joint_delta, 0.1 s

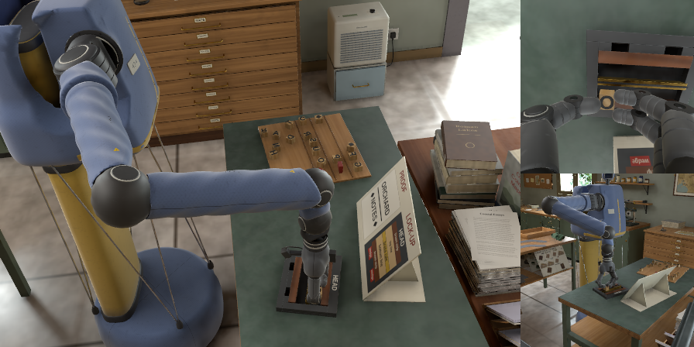R joints 104 72 -122 100 -71 1 37, 653 -622 58, 0 0 -100, 18 98 0, 17, tips 0 -21 159, 15 18 160, -15 18 160. Torso joints 782. Camera 592 -1601 1289, -5 77 -64, 100 0 -7

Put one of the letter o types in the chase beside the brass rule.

R494498500496505500496485t500504498i500497499m500499499
